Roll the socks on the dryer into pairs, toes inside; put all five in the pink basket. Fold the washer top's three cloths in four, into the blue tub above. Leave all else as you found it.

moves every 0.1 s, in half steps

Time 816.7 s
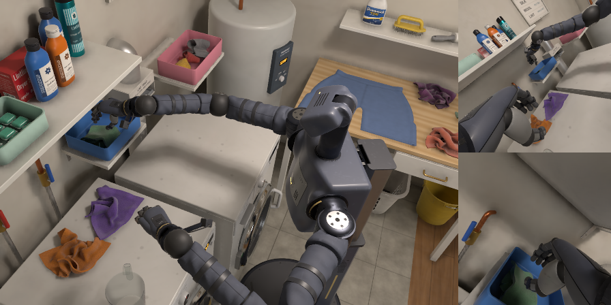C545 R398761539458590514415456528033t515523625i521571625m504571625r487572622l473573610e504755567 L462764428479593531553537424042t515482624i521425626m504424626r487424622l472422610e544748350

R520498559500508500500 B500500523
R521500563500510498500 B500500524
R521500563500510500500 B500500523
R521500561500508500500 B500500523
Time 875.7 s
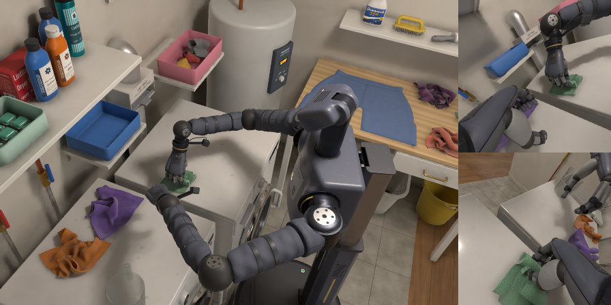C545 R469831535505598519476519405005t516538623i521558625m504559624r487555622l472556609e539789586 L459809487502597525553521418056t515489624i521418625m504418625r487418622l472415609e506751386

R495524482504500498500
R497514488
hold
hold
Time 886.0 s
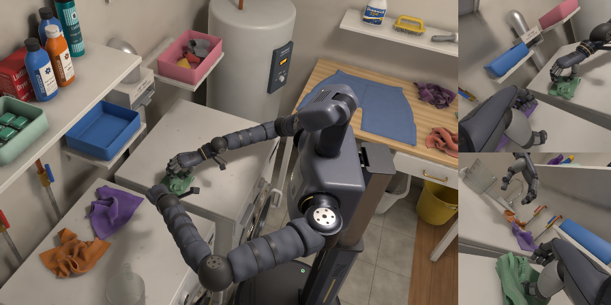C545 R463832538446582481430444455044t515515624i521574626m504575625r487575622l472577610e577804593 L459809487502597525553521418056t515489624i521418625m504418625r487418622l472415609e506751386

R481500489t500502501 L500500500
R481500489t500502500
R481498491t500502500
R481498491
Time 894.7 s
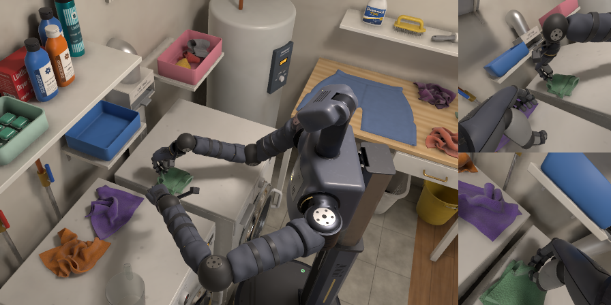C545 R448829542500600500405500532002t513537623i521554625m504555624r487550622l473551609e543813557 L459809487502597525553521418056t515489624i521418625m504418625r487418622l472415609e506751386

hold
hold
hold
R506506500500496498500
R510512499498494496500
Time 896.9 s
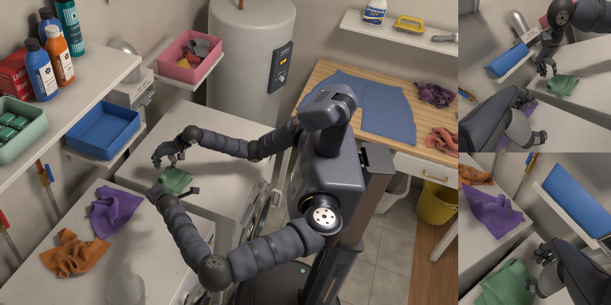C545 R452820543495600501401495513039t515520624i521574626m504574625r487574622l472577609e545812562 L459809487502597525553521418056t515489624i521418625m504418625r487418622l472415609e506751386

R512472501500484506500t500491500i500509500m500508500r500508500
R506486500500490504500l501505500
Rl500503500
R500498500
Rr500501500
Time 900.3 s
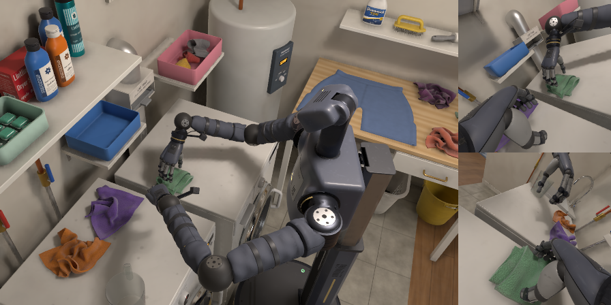C545 R462831542499600498459498409074t515503624i521591626m504591625r487592622l473593608e544803576 L459809487502597525553521418056t515489624i521418625m504418625r487418622l472415609e506751386

R502536500
R500528500
R500520500
R500514500
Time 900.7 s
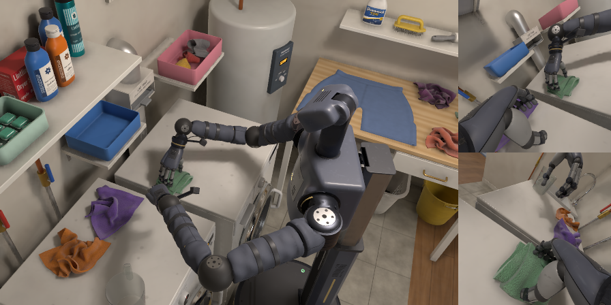C545 R462837542499600498459498409074t515502624i521591626m504591625r487592621l473594608e545805576 L459809487502597525553521418056t515489624i521418625m504418625r487418622l472415609e506751386

R500510500
R500508500
Rt501501500r500499500
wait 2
Rt500503500m500499500r500494500l500495502
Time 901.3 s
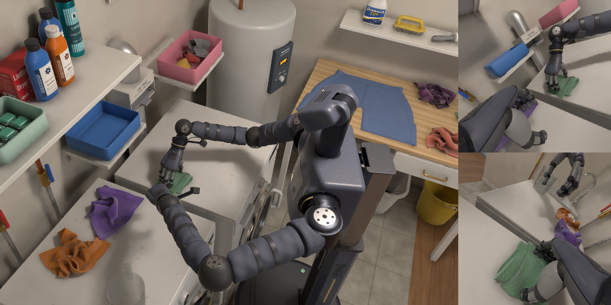C545 R462838542499600498459498409075t515502624i521591626m504591625r487592621l473594608e546805575 L459809487502597525553521418056t515489624i521418625m504418625r487418622l472415609e506751386

Rt500508500i500497500m500498500
Rt500513500i500494500m500496500l500495501
Rt500515500i500492500m500496500r500495500l500497500
Rt500513500i500492500m500495500r500494500l500496500
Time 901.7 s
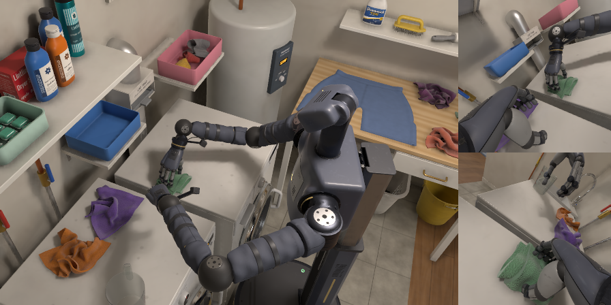C545 R462838542499600498459498409061t515512624i521587625m504587625r487588621l473587609e546805575 L459809487502597525553521418056t515489624i521418625m504418625r487418622l472415609e506751386

Rt500511499i500491500m500494500r500492500l500495500
Rt500509499i500491500m500493500r500491500l500494500
Rt500508499i500491500m500493500r500491500l500494500
Rt500508499i500492499m500494500r500492500l499494500
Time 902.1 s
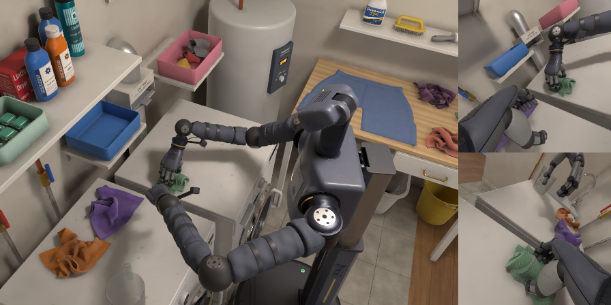C545 R462838542499600498459497409043t515521624i521579626m504579625r487580621l473580609e546805575 L459809487502597525553521418056t515489624i521418625m504418625r487418622l472415609e506751386

R500504502500500500500t500508499i500492499m500494500r500492500l500494500
Rt500509499i500493499m500494500r500492500l500495500
R500504502500500498500t500509498i500493499l500496500
Rt500509498i500493499m500496499r500494500l500496500
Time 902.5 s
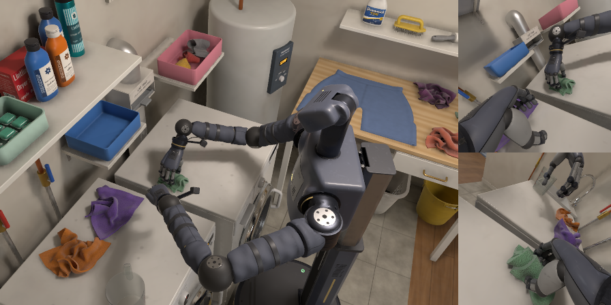C545 R462837542498600497459497409034t515524624i521574625m504573625r487574622l473573609e546805575 L459809487502597525553521418056t515489624i521418625m504418625r487418622l472415609e506751386

Rt500510498i500493499m500496499r500494500
R502506502500500500500r501498500l500498500
Rm500497500r501497499l500498500
Rt501510498i500494499
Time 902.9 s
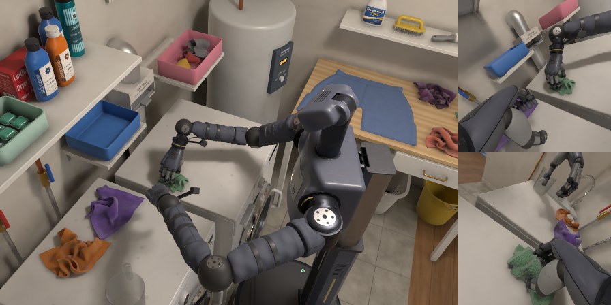C545 R462838542498600497459496409031t515525624i521572625m504571624r488574622l472570609e546805576 L459809487502597525553521418056t515489624i521418625m504418625r487418622l472415609e506751386

Rr500498499
Ri500493499m500498500l500499500
Rm500497500l500499500
Rt501510498r500499500
Rl500499500
Rt501511498i499494499l500499500
Rm500497499
R500502500l500499500
R500490500498502498500i500493499
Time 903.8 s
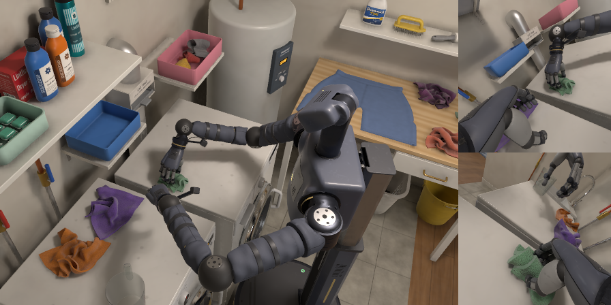C545 R462837542498600497459496409029t516526624i521570625m504569625r487574621l472568609e546805576 L459809487502597525553521418056t515489624i521418625m504418625r487418622l472415609e506751386

R500478502496502500500
R500466502496502502500t500511497m500496499l500499500
R500454502494504502500i500494499
R500442502492508503500
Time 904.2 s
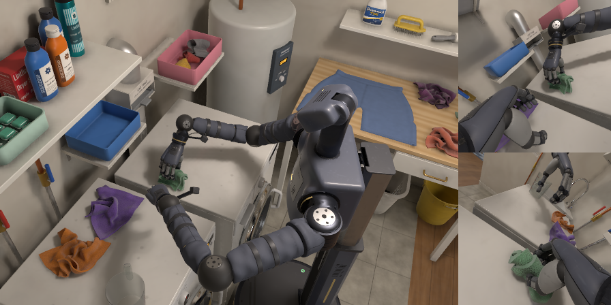C545 R462830542497600493457493410024t515529623i521569625m504568625r487574621l472567609e546804577 L459809487502597525553521418056t515489624i521418625m504418625r487418622l472415609e506751386

R500436504490512505500t501509498r500499500l500499500
R500432504488516507500
R500432504488516507500
R500442506488514507500r500499500
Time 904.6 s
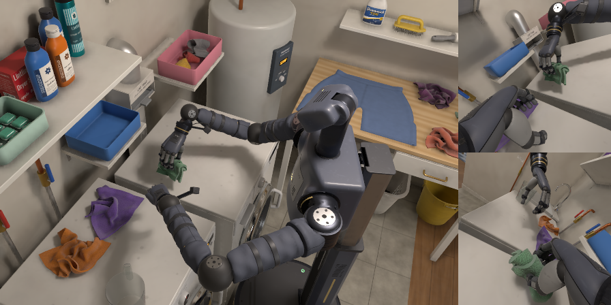C545 R462816543491599486449484416024t515530623i521569625m504568625r487573621l472566609e547803579 L459809487502597525553521418056t515489624i521418625m504418625r487418622l472415609e506751386

R500460504492510505500i500493499l500499500
R500482500496506502500
R500494500498502500500m500496499r500498500
Rt502509498
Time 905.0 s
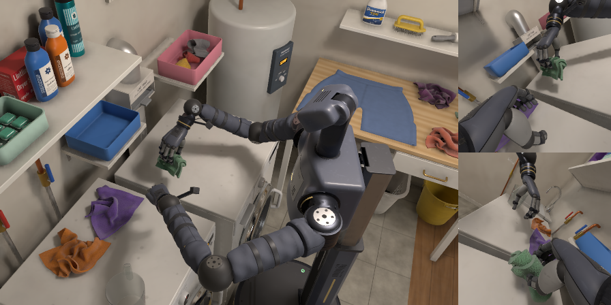C545 R462810543488598483445479419024t514530623i522568626m504568625r487573622l472566609e548803580 L459809487502597525553521418056t515489624i521418625m504418625r487418622l472415609e506751386

Ri499493498
R500496500500502500500r500498500l500499500
R496478502496506502500
R490460505494512504500e496500496
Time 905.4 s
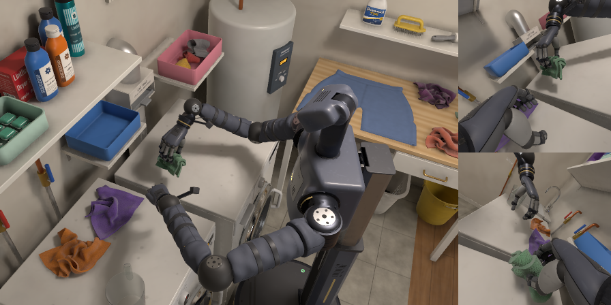C545 R461808544488598482443478421023t514529623i521568625m504568625r487572622l472565609e548803580 L459809487502597525553521418056t515489624i521418625m504418625r487418622l472415609e506751386

R489444509492518507500t502510498r500498500
R487432509491522509500
R483424511489526511500
R481422509489528511500m500496499r500498499
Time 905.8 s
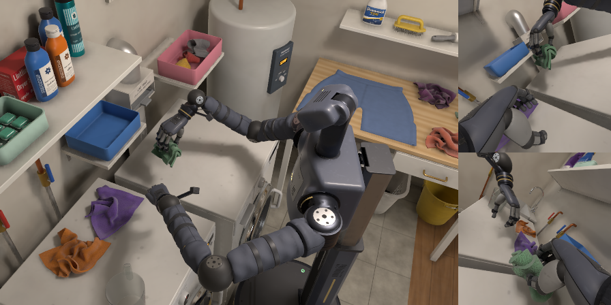C545 R458794545478595478433469433023t514530624i521568625m504568625r487571622l472565609e546801581 L459809487502597525553521418056t515489624i521418625m504418625r487418622l472415609e506751386

R479422512491530513500
R475426512491530513500
R471432512491530513500l500499500
R465436515491530513500
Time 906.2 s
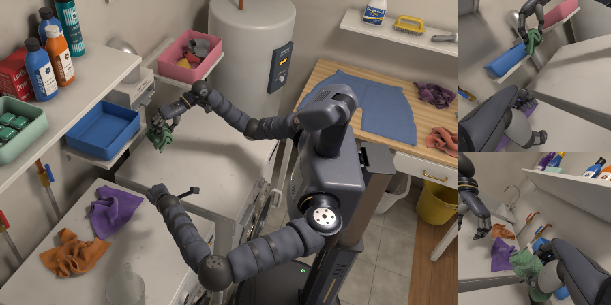C545 R451777548464591478423458452023t514530624i521568625m504567625r487570621l472565609e542798580 L459809487502597525553521418056t515489624i521418625m504418625r487418622l472415609e506751386

R459440517493530513500
R455444517495532514500e468486480
R451450518497532514500t502510497e468488474
R445456518497532512500
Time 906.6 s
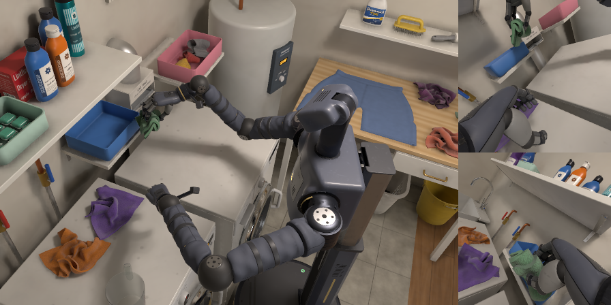C545 R441764552451586484419448473022t515530624i521567625m504567625r487570621l472564610e535795576 L459809487502597525553521418056t515489624i521418625m504418625r487418622l472415609e506751386

R439466521497532510500
R436474523499532508500i500493499
R432482525500530506500
R428490523500528506500
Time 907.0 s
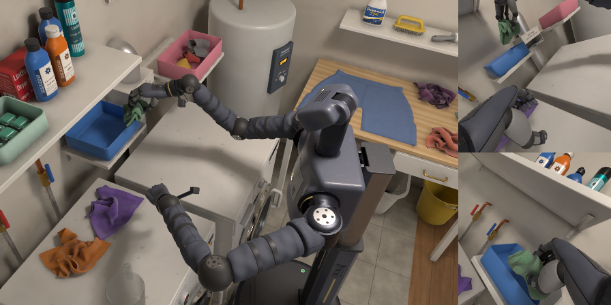C545 R426758558444582495418443494021t515531623i521567625m504567625r487570621l472564610e527790571 L459809487502597525553521418056t515489624i521418625m504418625r487418622l472415609e506751386

R426494526500526504500m500496499
R430496523502524502500
R437500521502522502500
R445506520500518498500t502510498
